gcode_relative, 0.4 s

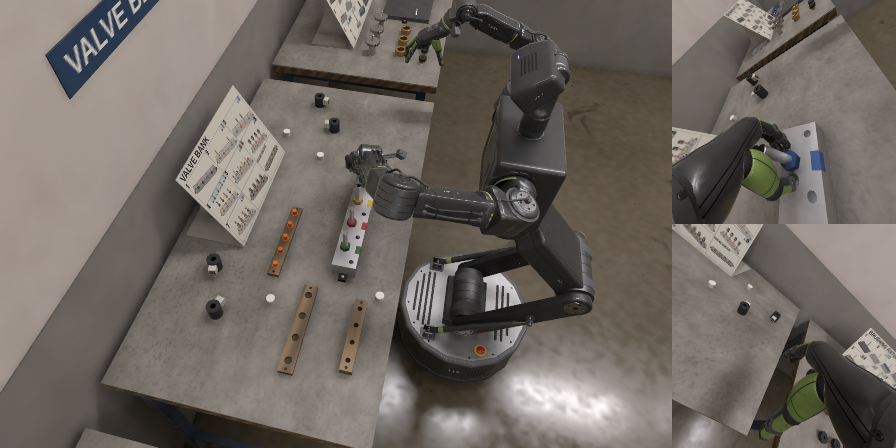R 335 -472 219, -1 0 -100, 100 0 -1, 96, tips 15 -12 123, 23 106 124, 6 106 125, -10 40 66, -21 39 60. L 455 -16 69, 1 1 -100, -41 91 0, 38, tips 14 -20 124, 24 -73 125, 7 -73 125, -10 -40 66, -22 -39 60. Base. Camera 281 1034 1212, 15 -59 -80, -97 -24 -1

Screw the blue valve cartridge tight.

T1 G91 G1 X-0.2 Y0.1 Z0.1
T2 G91 G1 X-0.2 Y0.4 Z1.0 A-0.2 B0.2 C24.6 S38.1
